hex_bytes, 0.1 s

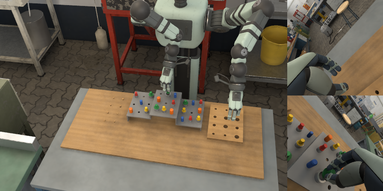R 45 1114 1143, 0 100 0, -39 0 -92, 6, tips 13 30 105, 20 47 105, 5 49 106, -8 35 49. L 304 1050 896, -1 100 0, 14 0 99, 26, tips 12 -19 104, 20 -58 105, 5 -59 105, -8 -34 55. Base. Camera 2103, -5 71 70, 100 7 0

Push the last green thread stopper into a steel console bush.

7FC8028247FF80D80EFFF8008008008008008008008008008008008007FC8047FF800800800ABE800800800800800800800800800800800800800800800
